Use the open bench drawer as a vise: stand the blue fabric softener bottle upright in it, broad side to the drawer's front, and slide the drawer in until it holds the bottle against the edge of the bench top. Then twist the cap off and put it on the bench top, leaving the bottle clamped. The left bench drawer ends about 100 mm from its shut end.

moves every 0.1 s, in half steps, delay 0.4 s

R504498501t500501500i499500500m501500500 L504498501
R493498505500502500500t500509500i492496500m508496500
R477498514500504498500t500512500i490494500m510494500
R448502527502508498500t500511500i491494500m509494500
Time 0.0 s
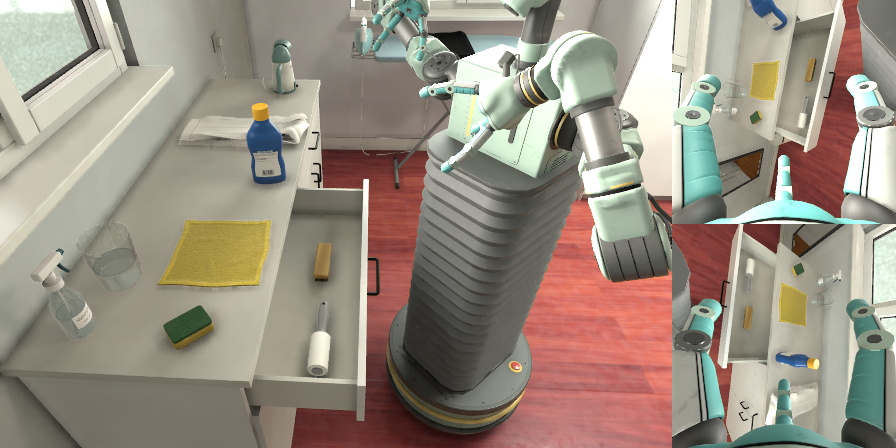C540 R530589540450565443414467539142t500418647i571541647m429541647e536589627 L548597439442567546578529555142t500582647i571459647m429459647e604611373

R422508539505512497500t500508499i491495499m509495499 L502498500
R411516543505516497500t500506500i491495500m509495500
R416520540505516497500t500505500i491495500m509495500
R427522534504514499500t500506500i490494500m510494500
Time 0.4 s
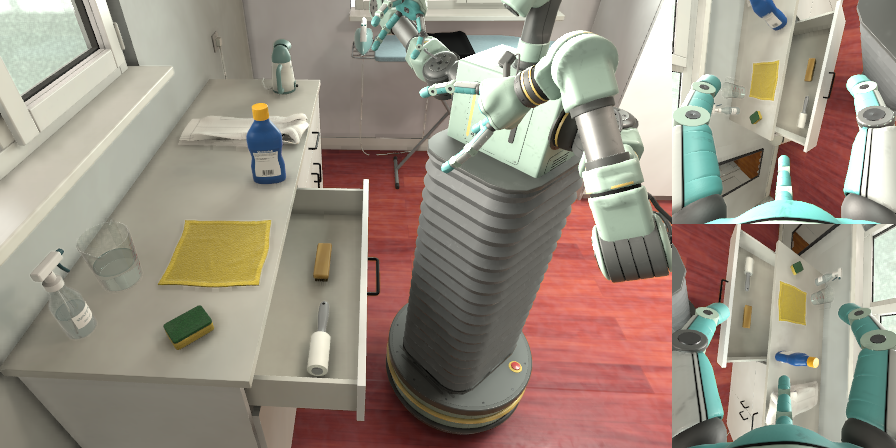C540 R527589541449565444414468540127t500428647i562536647m438536647e535590627 L548597439442567546578529555142t500582647i571459647m429459647e604611373

R439522526504512499500t500507500i496498500m504498500
R456516517504510499500t500508500i496498500m504498500
R474510510t500508500i497498500m503498500
R484508507502506500500t500507500i484490498m516490498e471512481
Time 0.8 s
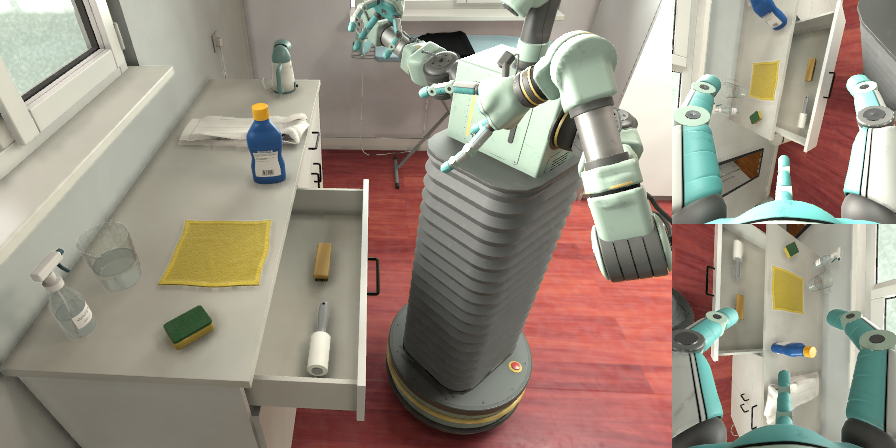C540 R512592548447568449417469546106t500436647i551530647m449530647e524599623 L548597439442567546578529555142t500582647i571459647m429459647e604611373

R491506506t500499500i498499500m502499500e484516489
R489508506500504500500t500501500i502501500m498501500
R489506506
R487506506502502498500
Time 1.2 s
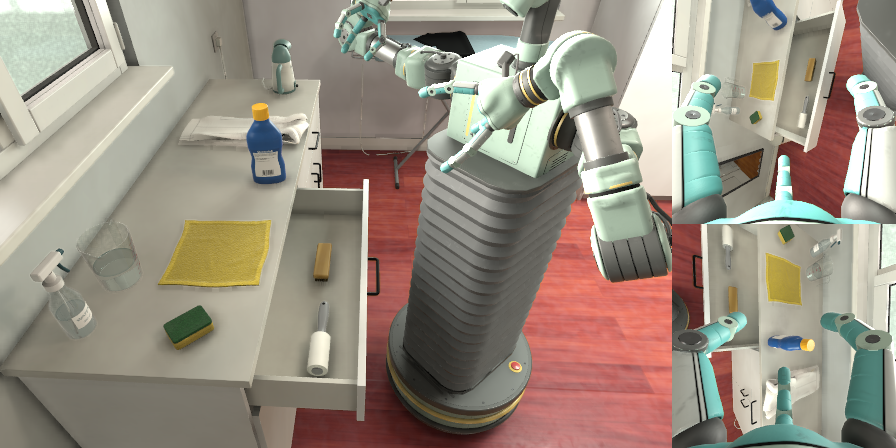C540 R504595551445569453419469549090t500446647i545526647m454526647e511606616 L548597439442567546578529555142t500582647i571459647m429459647e604611373

R487506506502502498500
R487506506
R489506506500504500500
R489506506500504500500
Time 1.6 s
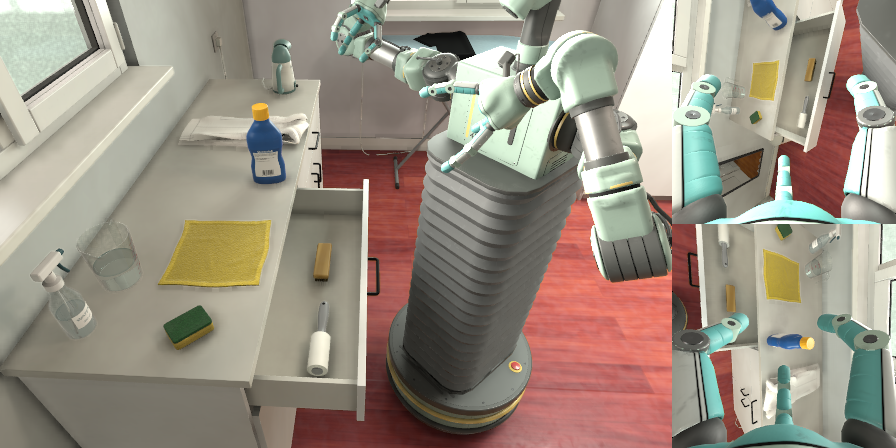C540 R502597552444569454420469551086t500448647i544525647m456525647e509609614 L548597439442567546578529555142t500582647i571459647m429459647e604612373

R489506506
R489506506502502500500
R486506508502504500500
R469518513502508498500
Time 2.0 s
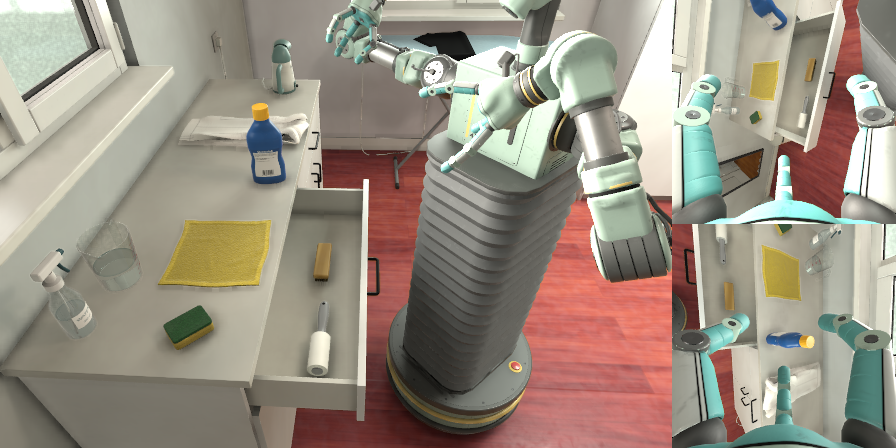C540 R499598553444570456420469552087t500448647i544526647m456526647e509611615 L548597439442567546578529555142t500582647i571459647m429459647e604611373

R439538522503512496500e513550506
R414556529505518495500e524564514
R399568533507520495500e533564518
R396574534507522495500e537554519
